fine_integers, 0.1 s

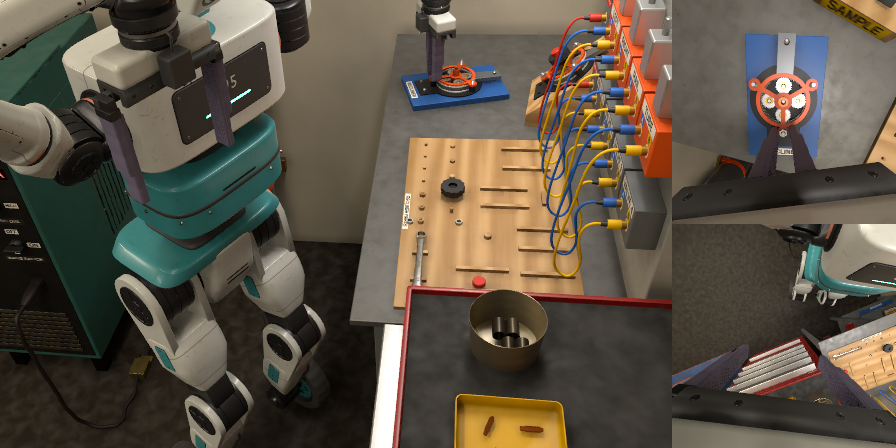R 330 -230 450, 0 0 -100, 0 100 0, 128. L 98 688 59, 0 0 -100, 84 -55 0, 21. Base. Camera 944 -629 954, -51 55 -66, 77 63 -7
32987,-23019,44985,5,-31407,12,12800,9840,68847,5867,-27612,-14918,11,2097,0,0,0

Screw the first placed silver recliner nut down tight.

32990,-23012,45008,5,-31411,8,12800,9774,68861,5812,-25786,-17892,16,2148,-4,3,2
